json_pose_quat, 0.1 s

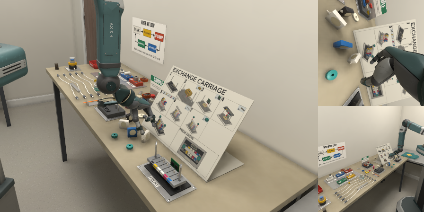R 307 -423 81, -20 -43 -88, 89 -45 2, 36, tips 15 12 124, 15 82 125, 6 44 74. Base. Camera -479 -528 541, 90 8 -42, 12 -99 7
{"arm": {"position": [0.307, -0.423, 0.081], "rotation": [0.136, 0.828, 0.505, -0.204], "gripper": 0.036, "thumb": [0.015, 0.012, 0.124], "index": [0.015, 0.082, 0.125], "middle": [0.006, 0.044, 0.074]}, "base": [0.000, 0.000, 0.000]}

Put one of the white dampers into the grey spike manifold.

{"arm": {"position": [0.339, -0.410, 0.066], "rotation": [0.137, 0.810, 0.535, -0.197]}}
